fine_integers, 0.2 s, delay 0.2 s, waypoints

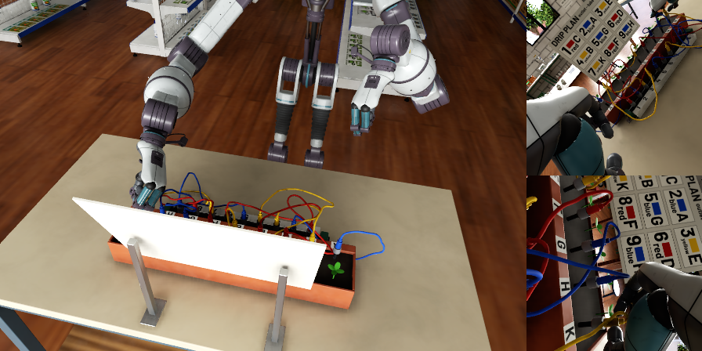R 990 -343 135, 47 -45 -76, 78 61 13, 7, tips 24 38 133, 26 77 136, 8 54 93. L 656 222 257, 5 16 -98, -94 33 0, 14, tips 24 -34 133, 26 -83 135, 9 -54 93. Base. Camera 1589 101 861, -74 -13 -66, -21 98 4
98951,-34269,13471,11313,21779,-2496,693,2416,3835,13337,2625,7703,13560,808,5432,9298,65553,22219,25672,-17353,24448,1560,1407,2420,-3396,13341,2564,-8263,13500,879,-5423,9329,0,0,0

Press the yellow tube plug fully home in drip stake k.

98998,-34293,13347,11312,21816,-2566,0,2420,4401,13340,2760,6918,13567,809,5410,9284,65684,22139,25661,-17275,24466,1557,1443,2425,-3397,13341,2540,-8289,13506,877,-5423,9319,0,-56,1
